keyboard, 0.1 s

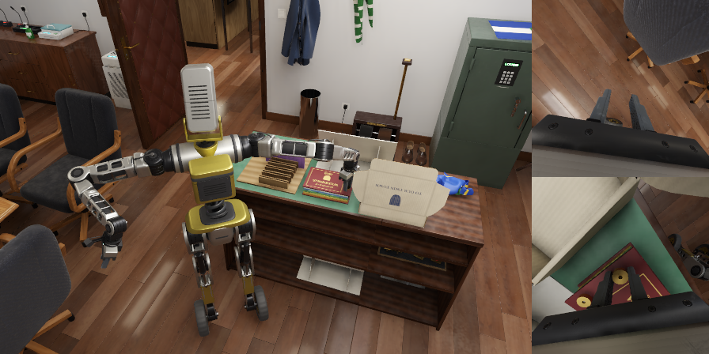R 394 1291 1499, 1 100 0, -72 0 -69, 26. L -680 1199 966, -46 89 -8, -33 -9 94, 33. Base. Camera 2170, -2 63 78, 100 2 0

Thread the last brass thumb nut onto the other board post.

R> e12 x25
